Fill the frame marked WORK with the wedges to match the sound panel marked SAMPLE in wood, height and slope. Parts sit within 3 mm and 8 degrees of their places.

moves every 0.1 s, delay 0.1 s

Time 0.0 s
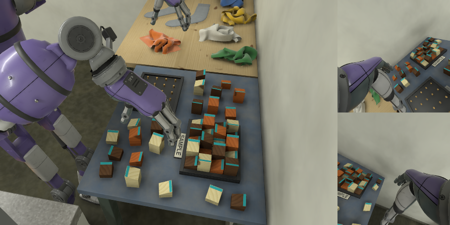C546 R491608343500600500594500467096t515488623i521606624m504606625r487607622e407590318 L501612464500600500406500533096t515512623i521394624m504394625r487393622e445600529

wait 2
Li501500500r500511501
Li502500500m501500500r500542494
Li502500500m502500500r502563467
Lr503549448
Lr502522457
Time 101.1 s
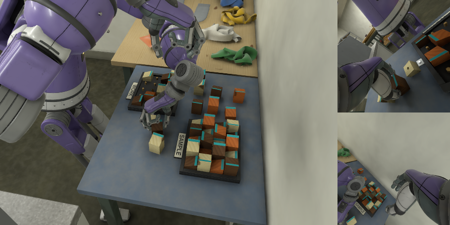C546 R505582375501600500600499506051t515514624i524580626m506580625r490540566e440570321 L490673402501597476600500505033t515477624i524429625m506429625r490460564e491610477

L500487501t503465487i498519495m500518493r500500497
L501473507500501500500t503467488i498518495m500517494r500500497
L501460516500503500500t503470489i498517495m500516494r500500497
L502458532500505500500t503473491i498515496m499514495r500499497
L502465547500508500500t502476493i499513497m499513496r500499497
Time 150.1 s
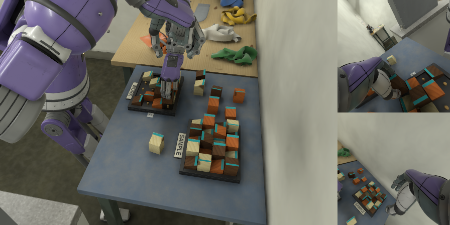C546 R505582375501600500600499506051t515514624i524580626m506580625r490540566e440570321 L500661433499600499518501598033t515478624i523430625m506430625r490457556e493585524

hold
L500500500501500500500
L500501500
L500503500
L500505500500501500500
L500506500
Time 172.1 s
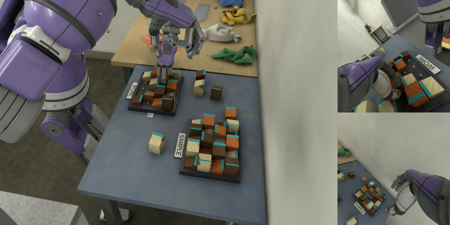C546 R505582375501600500600499506051t515514624i524580626m506580625r490540566e440570321 L495670464500600500518500598033t515478624i523430625m506430625r490457556e475592549

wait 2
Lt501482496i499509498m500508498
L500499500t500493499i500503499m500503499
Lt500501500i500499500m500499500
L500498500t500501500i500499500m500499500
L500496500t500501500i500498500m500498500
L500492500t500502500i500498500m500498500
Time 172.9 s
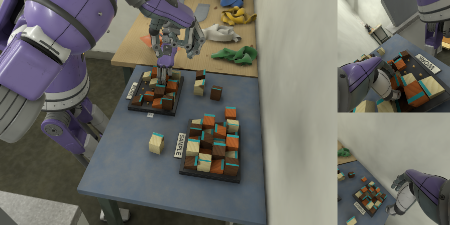C546 R505582375501600500600499506051t515514624i524580626m506580625r490540566e440570321 L495670464500600500518500598037t515480624i523428625m506428625r490457556e475591549

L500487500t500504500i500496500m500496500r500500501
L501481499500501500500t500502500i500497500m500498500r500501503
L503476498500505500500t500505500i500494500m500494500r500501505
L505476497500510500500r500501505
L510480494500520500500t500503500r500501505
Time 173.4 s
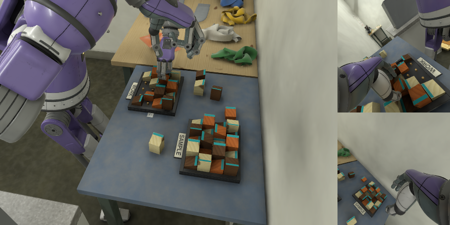C546 R505582375501600500600499506051t515514624i524580626m506580625r490540566e440570321 L496660464500600500523500597047t515485624i523422625m506422626r490458560e475587549

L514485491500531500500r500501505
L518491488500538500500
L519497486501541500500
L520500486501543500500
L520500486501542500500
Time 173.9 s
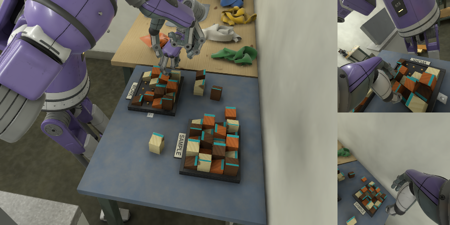C546 R505582375501600500600499506051t515514624i524580626m506580625r490540566e440570321 L505655459500600500575500566051t515487624i523420625m506420626r490459565e490589529

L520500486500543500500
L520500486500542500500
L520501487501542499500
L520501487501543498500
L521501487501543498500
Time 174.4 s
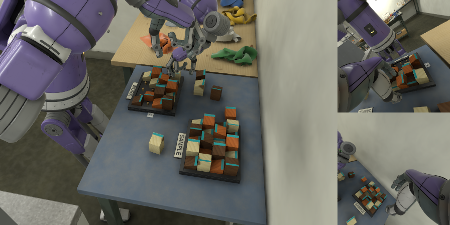C546 R505582375501600500600499506051t515514624i524580626m506580625r490540566e440570321 L515655452499600499600501494051t515487624i523420625m506420626r490459565e498589500

L521500487501544499500
L521500487501543499500e496501454
L521501487501543498500e494504461
L521501487501543498500e494502469
L522500487500544498500e494501476
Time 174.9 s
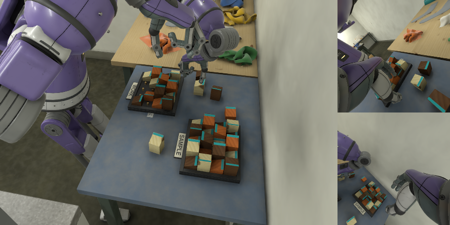C546 R505582375501600500600499506051t515514624i524580626m506580625r490540566e440570321 L526655445498600499567500425051t515487624i523420625m506420626r490459565e497590477

L521501487500544498500e496501485
L521501487500543498500e498501493
L521502486500544498500e500503500
L522500487500543498500e502503507
L522500487500543498500e503504512
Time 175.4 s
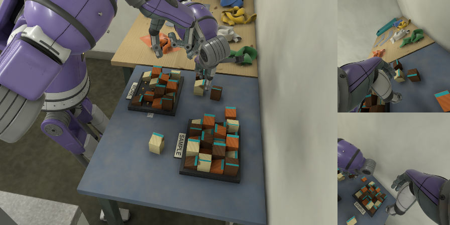C546 R505582375501600500600499506051t515514624i524580626m506580625r490540566e440570321 L536655438499600500494500400051t515487624i523420625m506420626r490459565e496591473

L521501487500543499500e503506516
L521501487499543499500e503507520
L522500487499544498500e503509524
L522500487499544498500e503506525
L521500487499542499500e503503524
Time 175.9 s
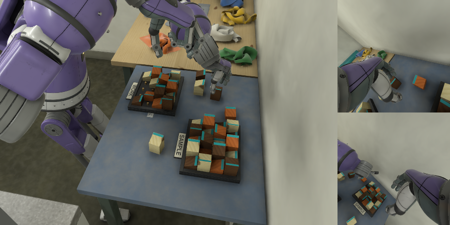C546 R505582375501600500600499506051t515514624i524580626m506580625r490540566e440570321 L547655431499600501425500434051t515487624i523420625m506420626r490459565e497594483

L521501486499543499500e503500524
L520505487499541499500
L517514490498535499500
L514524492498527499500
L508532495499516499500
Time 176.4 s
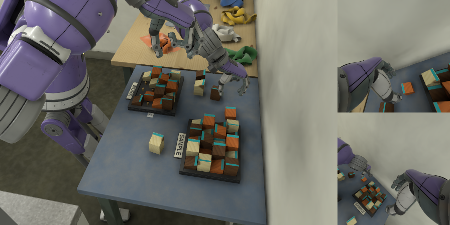C546 R505582375501600500600499506051t515514624i524580626m506580625r490540566e440570321 L557659425499600501400499497051t515487624i523420625m506420626r490459565e497596490

L504533497499508499500
L501525499
L500515500
L500505500
hold
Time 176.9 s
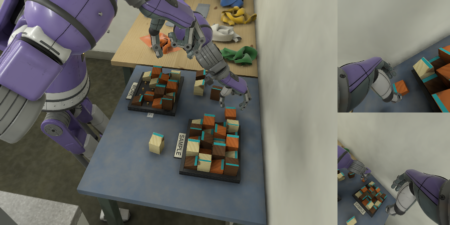C546 R505582375501600500600499506051t515514624i524580626m506580625r490540566e440570321 L558671424500600500400500508051t515487624i523420625m506420626r490459565e496601489

hold
L500505500
L500510500t500497500i500502500m500503500
L500514500t501494500i500503500e495514497
L500516500t500498500i500502500e493518497
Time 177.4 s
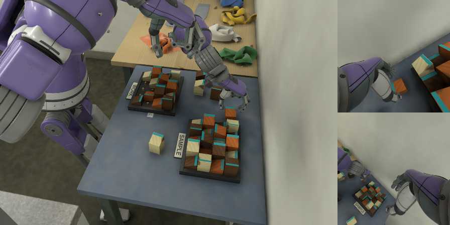C546 R505582375501600500600499506051t515514624i524580626m506580625r490540566e440570321 L558675424500600500400500508047t515484625i523422625m506422626r490459565e495604488

L500514500t500494500i500506500m500505500
L500509500t500496500m500505500
L500504500t500496500i500505500m500505500
Lt500496500i500505500m500505500
Lt500498500i500501500m500502500
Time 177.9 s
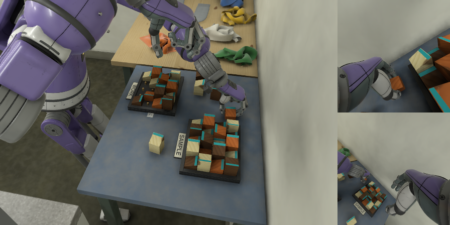C546 R505582375501600500600499506051t515514624i524580626m506580625r490540566e440570321 L558679424500600500400500508036t515479625i524429626m506429626r490459565e493608486

Lt501482496i499508498m500508497r500500499
L500499500t503468490i499514496m499514495r500500497
L498494501500497500500t503466488i498516496m499515494
L496486502500493500500i498517495m499516494r500500497
L490471505500484500500t503470490i498516496r500500497
L483458507500474500500t503472491m500515495
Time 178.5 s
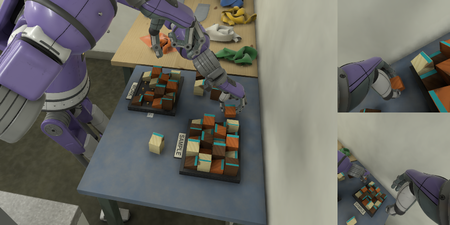C546 R505582375500600500600499506051t515514624i524580626m506580625r490540566e440570321 L556673425500600500400500496032t515477624i523429625m506429625r490459561e494605488

L478456509500465500500t502474492i499514496m500513495r500500497
L474463510500459501500t502477493i499513497m500512496
L472477511500456501500t502479494i499511497m499511496r500499497
L472491511501456501500t502480495m499510497e497499478
L472499511501457501500t502481495i499510498e497497477
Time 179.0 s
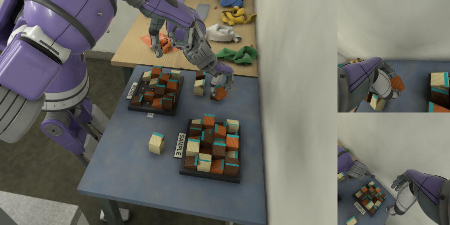C546 R505582375500600500600500506051t515514624i524580626m506580625r490540566e440570321 L543657430501600499427499431033t515477624i523429625m506429625r490458557e495601483

L472499511501456501500t502480495m500510497r500499499e498493479
L473500512501457501500t502479495i499511498e498494482
L472501512501456501500t501478494i499512497m500511496r500499499e499490486
L473500511501456501500e501484490
L473500511501456501500e503484496
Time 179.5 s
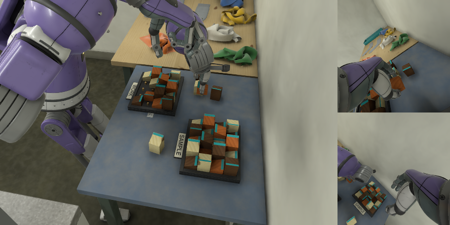C546 R505582375501600500600499506051t515514624i524580626m506580625r490540566e440570321 L528657436501600500498500400033t515477624i523430625m506429625r490457556e495596476

L473500511500457501500e503491505
L472499513500455501500e503498514
L472499512500455501500e503506522
L472501512500456501500e502512529
L472501512500457501500
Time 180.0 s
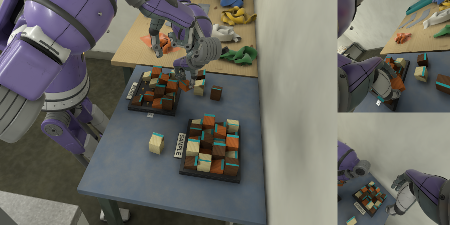C546 R505583375500600500600500506051t515514624i524580626m506580625r490540566e440570321 L514657442501600500570499429033t515478624i523430625m506430625r490457556e497596484

L473500512499456501500
L472501512499456502500
L472500512499456502500
L472501512500456501500
L472501512500455501500
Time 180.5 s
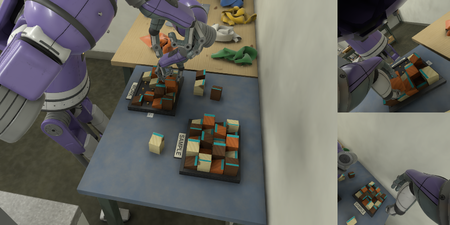C546 R505582375501600500600499506051t515514624i524580626m506580625r490540566e440570321 L499657448501600501600499500033t515478624i523430625m506430625r490457556e494603509

L473500511499456501500
L472500511499456501500
L472500512499456501500
L472500512499457501500
L473500511498457501500
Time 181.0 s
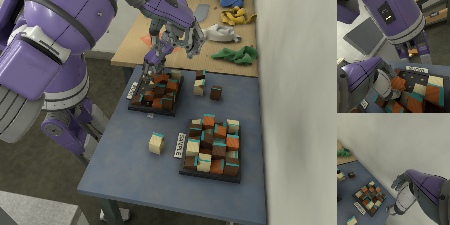C546 R505582375501600500600499506051t515514624i524580626m506580625r490540566e440570321 L485657454501600501570498571033t515478624i523430625m506430625r490457556e480606537

L474500510498458501500
L477500509499464500500
L482502507499474500500
L490510504499484501500t503477494
L496519501500493501500e492506504
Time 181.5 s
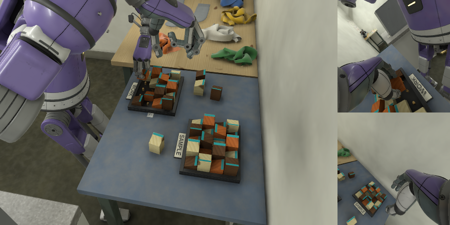C546 R505582375501600500600499506051t515514624i524580626m506580625r490540566e440570321 L474659458500600500521500598033t515477624i523430625m506430625r490457556e464607553

L499527500e496509499
L500531500500500500500e496512497
L500524501
L500515500
L500506500
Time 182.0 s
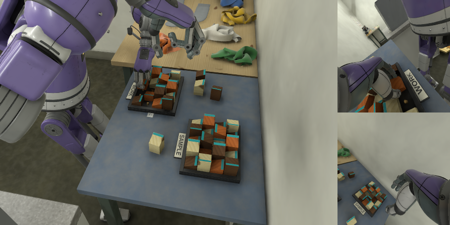C546 R505582375501600500600499506051t515514624i524580626m506580625r490540566e440570321 L474671458500600500519500598033t515478624i523430625m506430625r490457556e462612552

hold
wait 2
L500500500499500500500
L500500500498500501500
L501502500498500501500
L501504500
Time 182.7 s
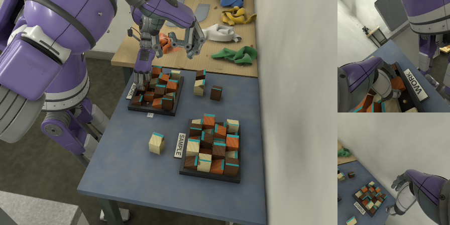C546 R505582375501600500600499506051t515514624i524580626m506580625r490540566e440570321 L474672458499600498519502598033t515478624i523430625m506430625r490457556e461612552

L500506500
L499506500
L500506500
L500506500t501477493m500510497
L500505500
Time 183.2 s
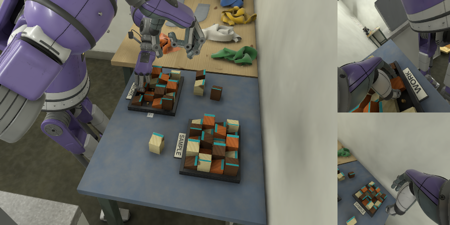C546 R505582375501600500600499506051t515514624i524580626m506580625r490540566e440570321 L474675458499600498519502598033t515478624i523430625m506430625r490457556e461613552

hold
Lt501476493i499512497m499511497
Lt502475493i499513497
Lt502474493
L500501500t501487497i499506498m500506498
L500500500t500500499i499500500m501500500
L500499500t500501500i500499500m500499500
Lt500501500i500498500m500498500
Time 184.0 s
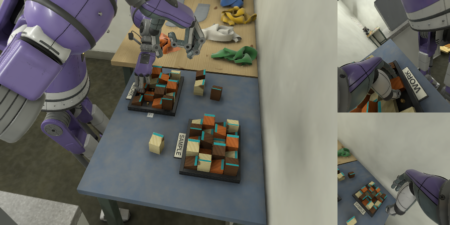C546 R505582375500600500600499506051t515514624i524580626m506580625r490540566e440570321 L474675458499600498519502598035t515479624i523429625m507429625r490457556e461614552

L501498500t500501500i500498500m500498500
L500495500t500502500i500497500m500497500
L500489500t500503500i500497500m500497500
L500484500r500501502
L503478500t500503500i500496500m500497500r500501505
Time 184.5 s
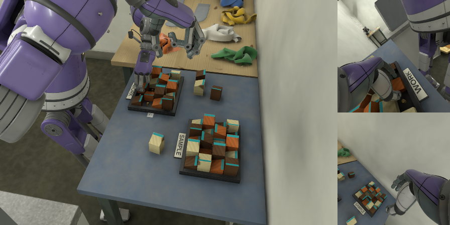C546 R505582375501600500600499506051t515514624i524580626m506580625r490540566e440570321 L474672458499600498519502598042t515482624i523425625m507425625r490457556e461612552

L508472500m500497500r500501506e508485502
L522473500r500501506
L540480500501501500500r500501505
L557488499
L567495498501501500500r500501502
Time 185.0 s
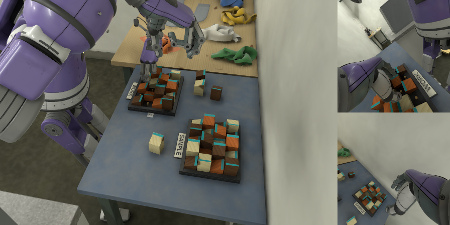C546 R505582375501600500600499506051t515514624i524580626m506580625r490540566e440570321 L486660459500600498520502598048t515485624i523422625m507422625r490459564e468606549

L573498498
L573499499501501499500
L568500499
L556501499
L540503499501500499500
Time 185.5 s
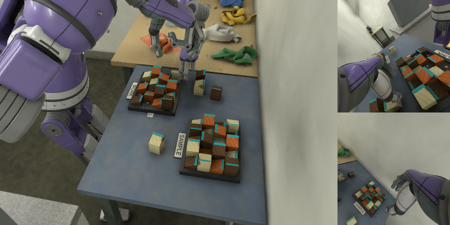C546 R505582375501600500600499506051t515514624i524580626m506580625r490540566e440570321 L523659458499600499522501598048t515485624i523422625m507422625r490460566e483606533

L522508500
L508513501
L502514501
L500510500
L500505500
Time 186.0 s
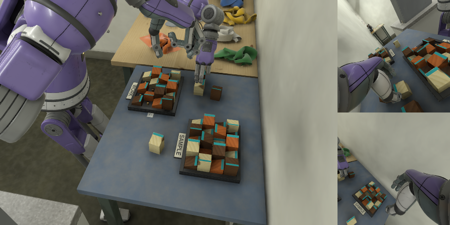C546 R505582375501600500600499506051t515514624i524580626m506580625r490540566e440570321 L532664459500600500522500598048t515485624i523422625m507422625r490460566e485607528

hold
hold
hold
L500505500
L500510500
L499516500t500495500i500502500m500502500
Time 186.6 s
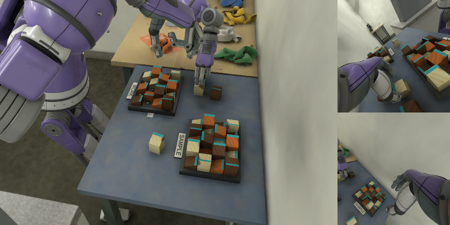C546 R505582375501600500600499506051t515514624i524580626m506580625r490540566e440570321 L531667459500600500522500598048t515485624i523422625m507422625r490460566e485608528

L500518500t500498500
L500515500t500493500i500507500m500508500
L500509500t500496500i500505500m500505500
L500504500i500505500m500505500
Lt500502500i500505500m499500500
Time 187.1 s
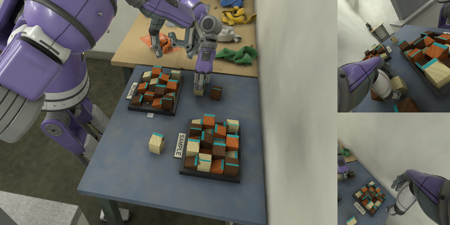C546 R505582375501600500600499506051t515514624i524580626m506580625r490540566e440570321 L531673459500600500522500598037t515479624i523428625m507428625r490460566e484611526

Lt501491498i500504499m499505498
Lt502475493i499510497m499512496r500500498
L500499500t504461486i498516495m500518493r500500497
L498494499500501500500t504462486i498518495m500518493r500500497
L495486498500504500500t504462485i498520494m499519492r500500497
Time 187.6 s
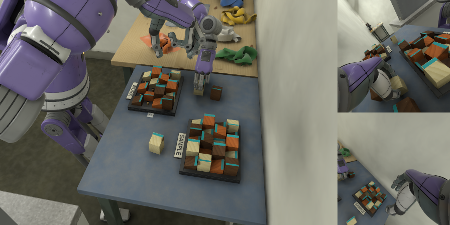C546 R505582375501600500600499506051t515514624i524580626m506580625r490540566e440570321 L531672458500600500522500597032t515477624i523429625m507429625r490460563e484611527

L486470494500512500500t504464486i498519495m499519493r500500497
L475454490500522500500t503467488i498517495m499517494r500500497
L463447485500532500500t502470490i499516496m500516495r500499497
L453447481500540501500t502473491i499514496m500514495r500499497
L449460480501544501500t502475493i499513497m500513496
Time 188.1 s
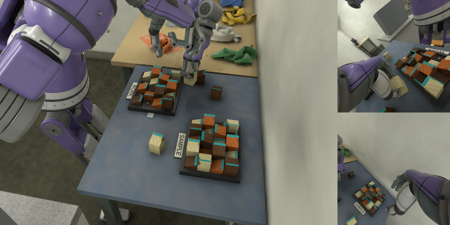C546 R505582375501600500600499506051t515514624i524580626m506580625r490540566e440570321 L516650452501600500562500578032t515477624i524429625m506429625r490459558e488602526

L449476480501544501500t501478494i499511497m500512496r500499498
L448489479500544501500t501479495i499511498m500511497
L449496480500543501500t501480495i499510498r500499499
L451500481500542501500m499510497r500498499
L456500482500538501500e510492463
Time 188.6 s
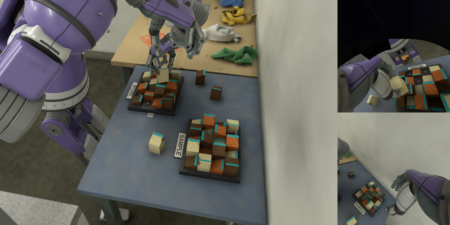C546 R505582375500600500600500506051t515514624i524580626m506580625r490540566e440570321 L490643441501600500599499510033t515478624i524430625m507429625r490457556e494600509

L468502487500528501500e508486471
L481505492501517500500t502478494m500511496e504492481
L490515497500508500500t502477493i499511497
L496526499500502501500
L500532500m499512496
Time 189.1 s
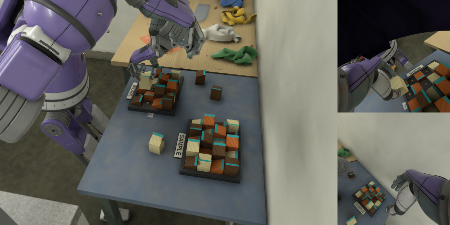C546 R505582375500600500600500506051t515514624i524580626m506580625r490540566e440570321 L480650437500600500598500481033t515477624i524430625m507429625r490456555e496599500

L500534500t502476493
L501526500t502475493i499512497
L500515500m500513496
L500505500
Lm500512496
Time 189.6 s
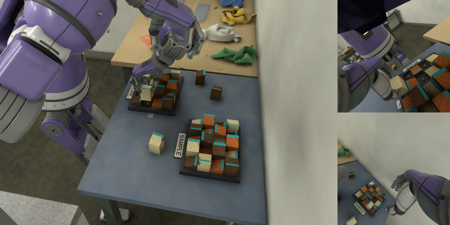C546 R505582375501600500600499506051t515514624i524580626m506580625r490540566e440570321 L480661437500600500598500481033t515477624i524430625m507430625r490456555e494605500

hold
L500500500
Lt502477494i498511498
L501501500499500500500
L501503500499499500500
L501505500499499500500m499511496
L500505500t502478494i499510497
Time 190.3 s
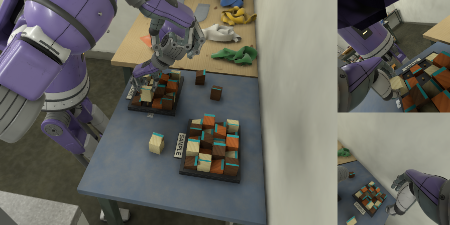C546 R505582375501600500600499506051t515514624i524580626m506580625r490540566e440570321 L480662437500600499598500482033t515478624i524430626m507430625r490456555e494606500

L500505500
L500506500t502479494
L500506500t502478494
L500506499t502476493i499511497
L500506499
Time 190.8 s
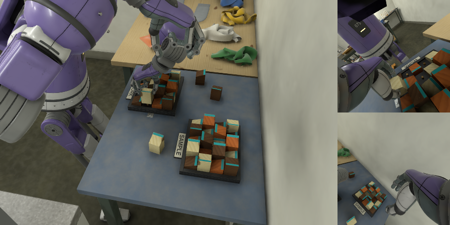C546 R505582375501600500600499506051t515514624i524580626m506580625r490540566e440570321 L480665437500600499598500482033t515478624i524430625m506430625r490456555e494607500

L500506500
L500505501
L500505500t502475493m500512496
L500506500
L500506500
